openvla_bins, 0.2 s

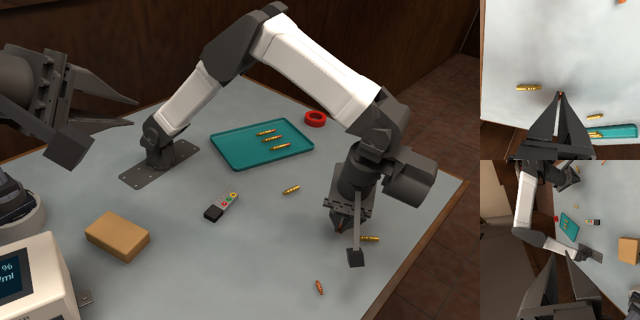R -125 -53 385, 52 0 86, -27 95 16, 19. L 188 129 670, 6 51 86, -95 -24 21, 6. Camera 527, 5 -78 -62

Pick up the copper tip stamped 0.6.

128 128 128 128 128 128 66 126 113 114 122 138 130 7
